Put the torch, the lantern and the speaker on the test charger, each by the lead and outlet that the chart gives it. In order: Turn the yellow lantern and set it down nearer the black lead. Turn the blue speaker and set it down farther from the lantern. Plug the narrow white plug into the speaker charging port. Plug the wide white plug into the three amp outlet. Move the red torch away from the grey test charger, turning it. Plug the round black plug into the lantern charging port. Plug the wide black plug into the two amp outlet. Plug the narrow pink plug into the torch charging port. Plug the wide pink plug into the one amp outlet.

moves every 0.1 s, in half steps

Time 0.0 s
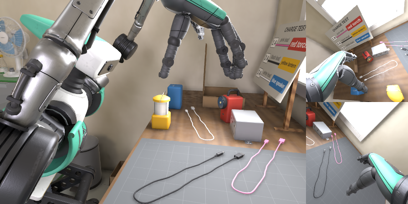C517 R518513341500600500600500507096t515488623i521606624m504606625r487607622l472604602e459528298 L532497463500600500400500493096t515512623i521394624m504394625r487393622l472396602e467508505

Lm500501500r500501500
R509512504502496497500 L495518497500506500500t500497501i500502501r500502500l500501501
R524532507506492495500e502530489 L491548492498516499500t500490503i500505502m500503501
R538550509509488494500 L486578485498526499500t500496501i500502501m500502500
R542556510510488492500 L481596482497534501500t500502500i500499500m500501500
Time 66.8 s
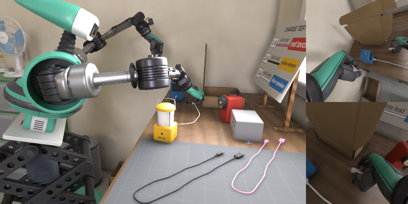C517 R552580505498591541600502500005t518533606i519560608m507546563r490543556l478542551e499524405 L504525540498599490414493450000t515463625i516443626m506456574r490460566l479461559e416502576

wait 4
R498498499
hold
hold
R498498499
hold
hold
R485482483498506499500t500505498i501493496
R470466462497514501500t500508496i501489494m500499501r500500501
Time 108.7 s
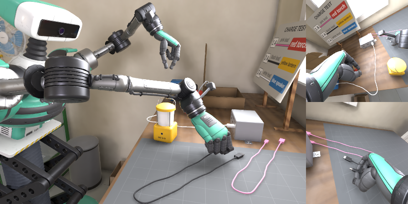C517 R550582392521597515554502416000t517534606i519556608m507544567r490541560l479540554e452521365 L515525459493599492400493500000t515463625i516443626m506456574r490460566l479461559e456502534

R500482500
hold
R499498502
hold
hold
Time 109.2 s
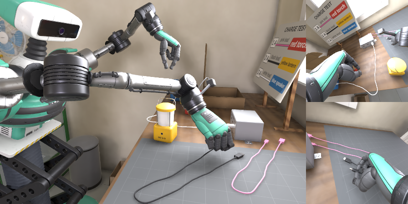C517 R550580392521597516554502416000t517534606i519556608m507544568r490541560l479540554e452520365 L515525459493599492400493500000t515463625i516443626m506456574r490460566l479461559e456502534

R484476499500496500500 L498500489502496501500
R463456497499490502500t501505498i501495497r500500501l500500501 L495502475505492503500
R433454495499482502500t501509496i502491495r500501500l500501500 L496504453511486505500
R409474495498476503500t502514492i503487491m500501498r500501498l500501499e451450420 L500506440514480507500
R394490495496474502500t502518489i503484488m500500497l500501498e443456417 L510510436515476510500
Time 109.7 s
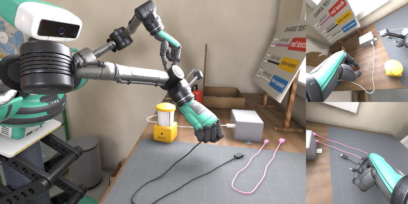C517 R538573392519597516563501422000t518535606i519556608m507544567r490542560l478541554e446512353 L515525452490599497401490490000t515463625i516443626m506456574r490460566l479461559e461498525

R389498496496472502500t503520488i504482486m500500497r500501497l500501498 L519512445512476511500
R387504498496474502500t503522486i505480484m500501497l500501498 L525512454512478511500
R389502496494474501500t504524484i505478482 L523512455512478508500
R391500495494474501500r499500499 L505510443512476508500
R396496496495474504500 L482510427512476508500e506488400
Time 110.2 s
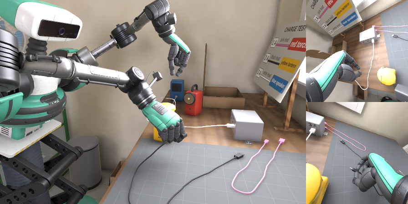C517 R511572391516597516579497439000t518535606i519556608m507545563r490543557l478542552e430507334 L520528439480598505407482469000t515463625i516443626m506456574r490460566l479461559e467495502

R411498499497478508500t503524483 L459518418512480508500e495482402
R428504502497482508500 L449528423512484508500e487482413
R455514505498486506500 L455544442508490506500e494496442
R477520509t502522484i505479483m500500499r500501499l500500499 L470550462505494503500e501508467
R492522509498496503500t501518488i504482487r500501498 L485548483
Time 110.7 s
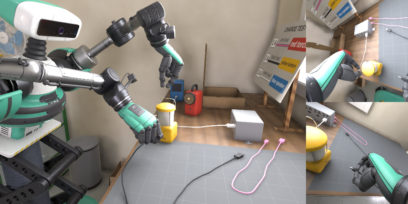C517 R495574391510598516587499450000t518535606i519556608m507545563r489543556l478542551e422507327 L510536422473596510412480456000t515463625i516443626m506456574r490460566l479461559e466492484

R497520508t501514491i503486490m500501498l500501498 L495536494
Rt500511494i502489493m500500499l500500499 L498516499
Rl501500500
Rm500499501r500500501
hold
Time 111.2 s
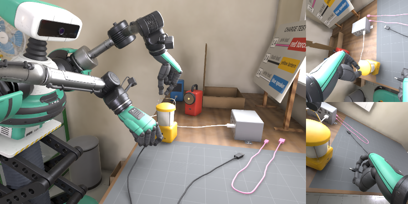C517 R495577392509598515587500451000t518536606i521556608m507545562r490543555l478543550e423507328 L509541421473596510413480456000t515463625i516443626m506456574r490460566l479461559e467494484

hold
hold
hold
L498500499
L499500497
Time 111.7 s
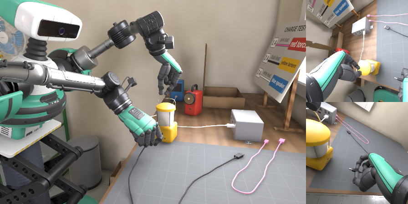C517 R495577392509598515587500451000t517536606i522555608m507545562r490543556l478543550e423507328 L509541421473596510413480456000t515463625i516443626m506456574r490460566l479461559e467494484

hold
hold
hold
Rt503510495
R501500503 L499500502500498500500
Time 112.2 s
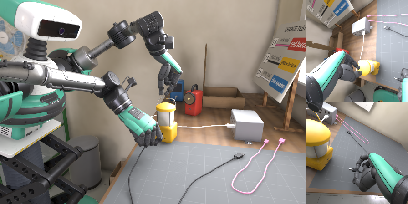C517 R495577392509598515587500451000t517536606i522555608m507545562r490543556l478543550e423507328 L509541421473596510413480456000t515463625i516443626m506456574r490460566l479461559e467494483

R504506508503506499500 L499506502
R510512514504512498500 L499516502
R512516518504514498500 L500526500
R512514518504512498500 L502530501498498499500
R510510514504510498500 L499524502
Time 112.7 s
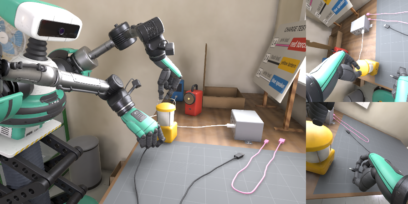C517 R497579395511598517583500445000t518536606i522555608m507545562r490543556l478543550e428508331 L509545421473596510413480455000t515463625i516443626m506456574r490460566l479461559e468496484

R506506509502508497500 L499516502
R502502504501504498500 L497512501
R500500500i500489492 L500512500
L500512500
L499512502
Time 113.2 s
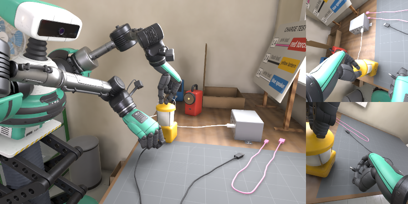C517 R498580396513598518581500441000t519535606i519555607m507545562r490543556l478543550e429509333 L509549421473596509413480454000t515463625i516444626m506456574r490460566l479461559e469497485

R500500500i502490493 L497516501
L496518499i499498500
L494518498
Li499496501
Li499495502
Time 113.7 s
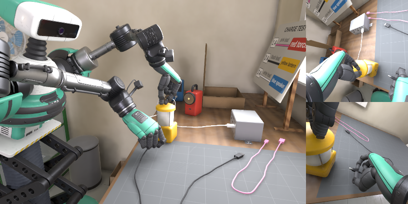C517 R498580396513598518581500441000t519535606i521555607m507545562r490543556l478543550e430509333 L509550422474596509413481454000t515463625i517448624m506456574r490460566l479461559e469498485

Li499493502
hold
Li498491503
Li498490504
R504500498 Li498489504
Li498488503
Li498487503
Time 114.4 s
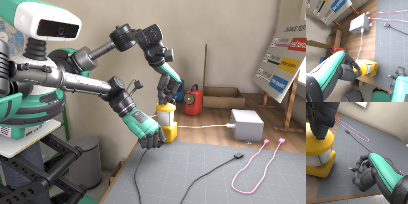C517 R498580396513598518581500441000t519535606i521555607m507545562r490543556l478543550e429509333 L509550421474596509413481454000t515463625i517448625m506456574r490460566l479461559e469498485

Li498487503
Li498486503
Li498485503
R504500505 Li497485503
R509500516499498502500 L499520502i497484503
R515502527498494503500
R520502538496492502500 L499522502i497484504
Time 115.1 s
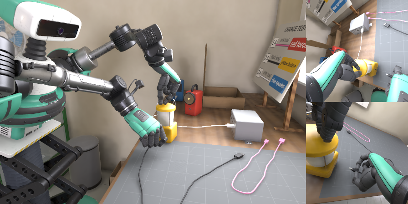C517 R499580398512598517581500442000t519535606i521555607m507545562r490543556l478543550e432509335 L508550421474596509413481454000t515463625i517447624m506456574r490460566l479461559e469498485

R520502538497492501500e526492533 Li497483504
R517502531499494502500 L497524501i497482504
R514500522499496502500 Li497481503
R510500517 Li497480503
R508502510t503511495i500489493 Li497480503
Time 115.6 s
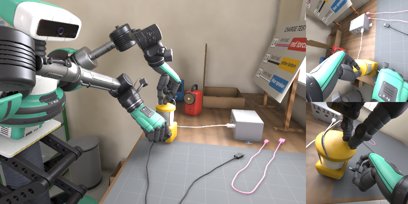C517 R503580406510598516584500446000t519535606i521555607m507545562r490543556l478543550e437508341 L508550421475596508413481454000t515463625i516446624m506456574r490460566l479461559e469498485

R505502503 Li497480504
Li497479504
Ri502490494
Li497479504
Li497478504
hold
R504502501
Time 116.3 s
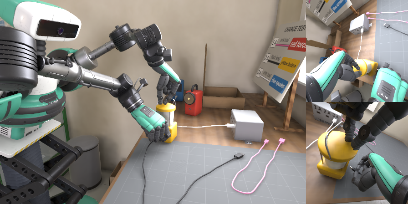C517 R503580406510598516584500446000t520535607i519555607m507545562r490543556l478543550e437508342 L508550421475596508413481454000t515463625i516445625m506456574r490460566l479461559e469498485

R506504499 Li497477504
Rt500512494
Li496477503
hold
L502526504i497476503
hold
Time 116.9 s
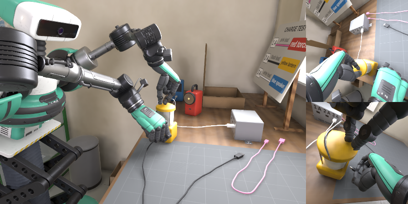C517 R503581406510598516584500446000t520535607i519555607m507545562r490543556l478543550e437508342 L508550421475596508413481455000t515463625i516445625m506456574r490460566l479461559e469498485

Li496476503
hold
hold
Li497476502
hold
Li497476502
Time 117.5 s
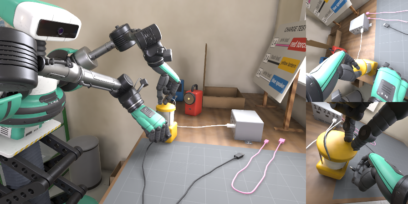C517 R503581406510598516584500446000t520535607i519555607m507545562r490543556l478543550e437508342 L508550421474596509413481455000t515463625i516444625m506456574r490460566l479461559e469498485

hold
hold
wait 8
Rt499511494
hold
hold
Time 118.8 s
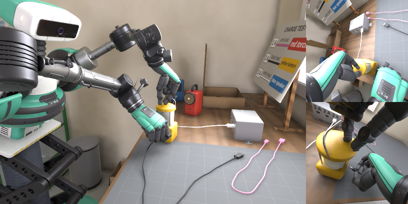C517 R503581406510598516584500446000t519535607i519555607m507545562r490543556l478543550e437508342 L508550421474596509413481455000t515463625i516443625m506456574r490460566l479461559e469498485

hold
hold
Li497479503
hold
Li497480503
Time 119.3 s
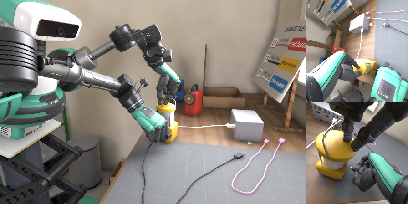C517 R503581406510598516584500446000t519535607i519555607m507545562r490543556l478543550e437508342 L508550421474596509413481455000t515463625i516442625m506456574r490460566l479461559e469498485

hold
Li497481503
Li497482503
Li497483503
hold
hold
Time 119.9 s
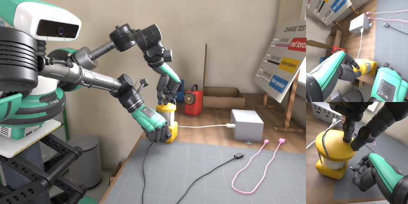C517 R503581406510598516584500446000t519535607i519555607m507545562r490543556l478543550e437508342 L508550421474596509413481454000t515463625i516443626m506456574r490460566l479461559e469498485

hold
Li498483502
hold
hold
Li498484502
hold
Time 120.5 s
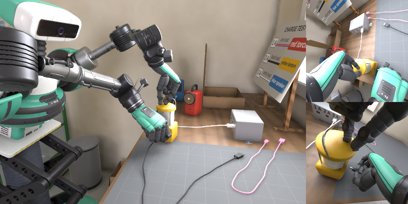C517 R503581406510598516584500446000t518535606i519555607m507545562r490543556l478543550e437508342 L508550421474596509413481454000t515463625i516443626m506456574r490460566l479461559e469498485

hold
hold
hold
hold
Li498485503
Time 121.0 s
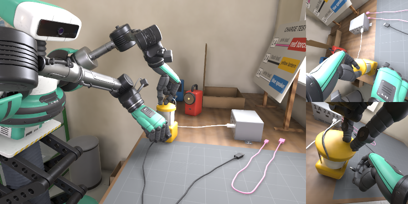C517 R503581406510598516584500446000t518535606i519555607m507545562r490543556l478543550e437508342 L508550421474596509413481454000t515463625i516443626m506456574r490460566l479461559e469498485

hold
hold
hold
hold
hold
